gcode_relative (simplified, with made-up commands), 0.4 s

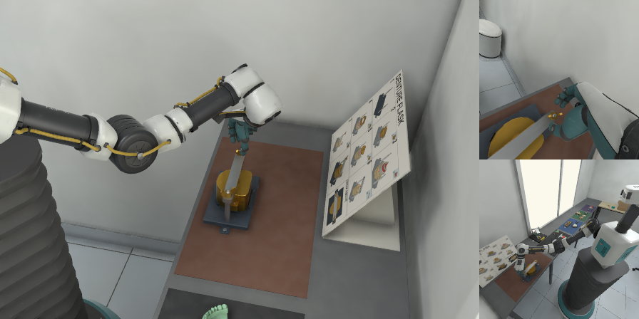R 599 -231 134, 0 0 -100, 43 90 0, 39, tips 15 20 124, 24 74 126, 7 74 125, -10 40 66, -22 39 60. Base. Camera -143 -955 999, 54 52 -66, 72 -69 4

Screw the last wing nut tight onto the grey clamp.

G91 G1 X0.3 Y0.2 Z-8.0 A0.0 B-0.1 C4.2 S6.0
M100 (thumb) 1.5 12.0 -2.5
M100 (index) -0.4 -9.5 -1.4
M100 (middle) -0.5 -7.6 -1.5
M100 (ring) 0.0 0.0 -1.0
M100 (little) 0.4 0.0 -1.0
